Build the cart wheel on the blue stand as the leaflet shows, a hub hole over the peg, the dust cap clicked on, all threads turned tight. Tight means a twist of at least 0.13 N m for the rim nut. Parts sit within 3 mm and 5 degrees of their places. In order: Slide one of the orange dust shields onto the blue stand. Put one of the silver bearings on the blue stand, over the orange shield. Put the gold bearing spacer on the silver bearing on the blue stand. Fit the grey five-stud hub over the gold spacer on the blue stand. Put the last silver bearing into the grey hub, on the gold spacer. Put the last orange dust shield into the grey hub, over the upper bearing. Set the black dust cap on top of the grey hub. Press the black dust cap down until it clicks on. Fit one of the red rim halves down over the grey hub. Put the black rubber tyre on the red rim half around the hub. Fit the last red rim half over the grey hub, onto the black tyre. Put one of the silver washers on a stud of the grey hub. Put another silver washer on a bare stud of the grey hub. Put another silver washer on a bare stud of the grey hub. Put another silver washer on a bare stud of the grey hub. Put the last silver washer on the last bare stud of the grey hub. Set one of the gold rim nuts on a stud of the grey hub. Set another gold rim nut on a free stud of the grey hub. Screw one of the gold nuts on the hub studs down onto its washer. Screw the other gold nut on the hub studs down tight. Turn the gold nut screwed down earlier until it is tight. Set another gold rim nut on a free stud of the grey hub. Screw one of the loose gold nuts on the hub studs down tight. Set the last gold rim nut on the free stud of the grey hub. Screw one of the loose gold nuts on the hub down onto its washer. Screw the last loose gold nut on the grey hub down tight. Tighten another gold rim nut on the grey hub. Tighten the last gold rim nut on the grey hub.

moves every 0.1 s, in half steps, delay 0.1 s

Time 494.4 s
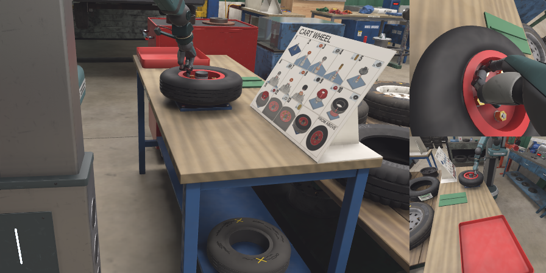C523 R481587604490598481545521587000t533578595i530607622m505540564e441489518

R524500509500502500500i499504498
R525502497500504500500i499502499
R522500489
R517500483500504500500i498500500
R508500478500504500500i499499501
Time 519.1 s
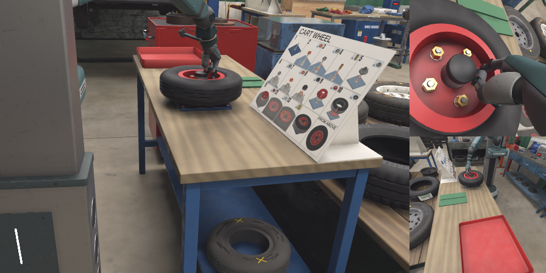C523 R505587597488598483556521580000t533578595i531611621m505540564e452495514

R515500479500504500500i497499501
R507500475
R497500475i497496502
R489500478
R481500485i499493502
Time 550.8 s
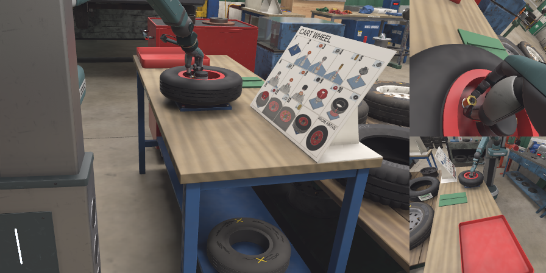C523 R489591618494600508557497582007t515530624i515561626m507543574e443496520

Rt502516496i502489495m500500497
Rt502519495i502486495
Rt502517495m500500497
Rm500500497
Ri502486495m500500497
Rm500500497
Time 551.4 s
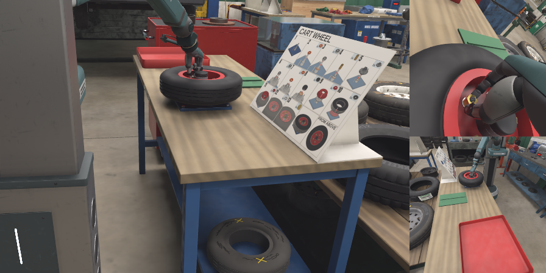C523 R489591617494600508557497582004t514533624i515561625m507544570e443496520

hold
Rm500500497
hold
hold
Rt503516495m500500497
hold
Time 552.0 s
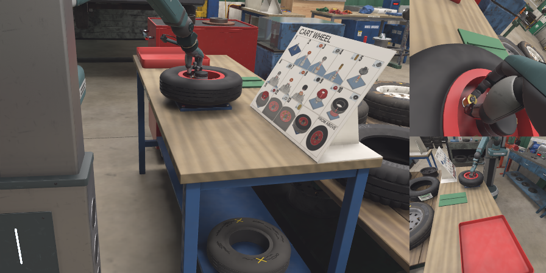C523 R489591617494600508557497582004t515533624i515561625m507544565e443496520

hold
Rt501513496i502488496m500500502
Rt500499500i500501500m500500503
Rt499495500i501505500m500500504
Rt495496500i504504500m500500503
Rt491500500i509500500m500500503
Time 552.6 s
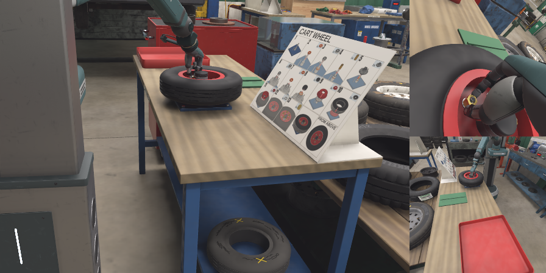C523 R489591618494600508557497582009t513530624i517564625m507544567e443496520

Rt488505500i511496500
Rt490507500i510494500m500500502
R501500498t497509500i503492499
Rt507512499i497488497m500500502
Rt513515497i493484495
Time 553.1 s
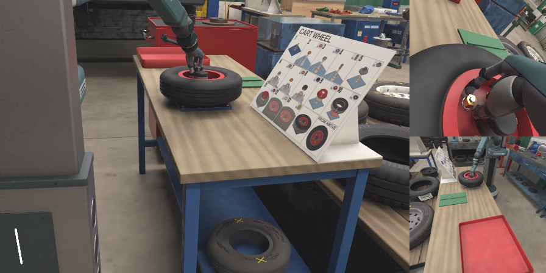C523 R489591618494600508557497582000t503538625i528557625m507543570e443496520

Rt514509498i494488496
R497500500
hold
Ri496489496
hold
Rt512508498m500500501
hold
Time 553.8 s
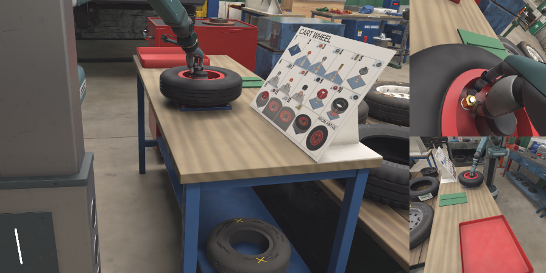C523 R490591618494600508557497582000t506540624i523557626m507543572e443496520

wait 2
Rt500496501i500501500
Rt498494501i502503500
Rt497493501i503504500
Ri503503499
Rt498499500i503501499
R504500498t498501500i503499500
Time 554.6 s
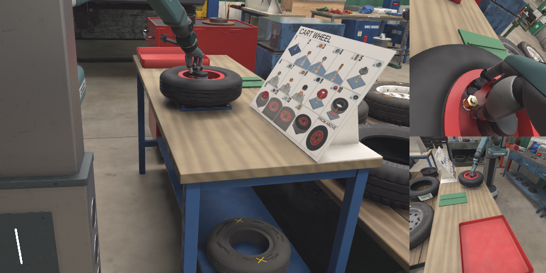C523 R489591618494600508557497582004t503533624i526560625m507544572e443496520

Rt498502500
Rt501504500i501497500
Rt506509499i497492498
Rt511514498i493486496
Rt513514497i493484494
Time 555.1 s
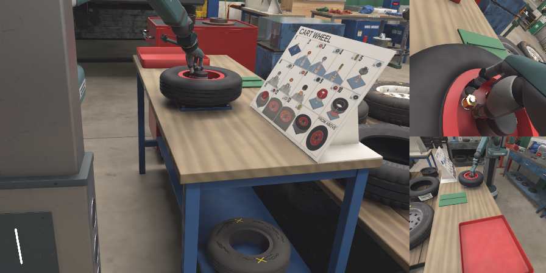C523 R490591617494600508557497582000t504539624i527556625m507544572e443496520

Rt513507499i495489496
Ri496490496
R496500499
hold
Ri497490496
